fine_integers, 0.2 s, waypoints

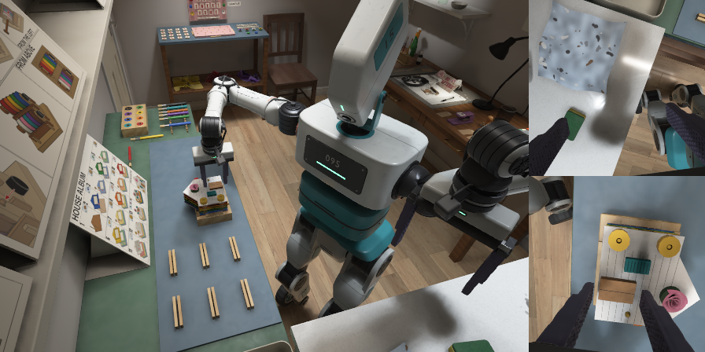R 288 -373 127, -8 -14 -99, 89 -46 0, 61. L 287 334 403, 0 0 -100, 0 -100 0, 128. Base. Camera 767 374 912, -53 -54 -65, -73 68 3
28777,-37297,12668,26088,15855,-2117,6135,28667,33387,40323,31387,63,32,12800,0,0,0

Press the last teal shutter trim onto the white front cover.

28779,-37294,13639,26093,15861,-2131,6135,28669,33387,40308,31386,63,32,12800,1,1,4
